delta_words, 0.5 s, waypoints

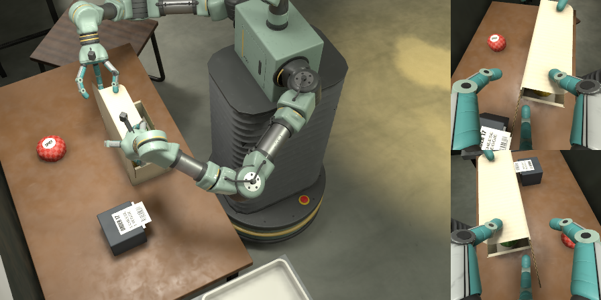R -400 1332 1122, 17 72 -68, -93 33 12, 89, tips 0 -52 147, 46 26 147, -46 27 147. L -295 1331 918, -45 71 54, 46 -33 82, 89, tips 0 51 147, 45 -27 147, -46 -27 146. Base. Camera 1553, 0 83 56, 100 0 0

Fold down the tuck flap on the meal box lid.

R left 22 up 32 away 8 tipaway 6 ccw 2 tipleft 5 close 1t500503500i500501500m500501500 L left 7 up 33 near 22 tipnear 8 cw 2 tipright 2 open 1t500501500i500500500m500500500 B500500500
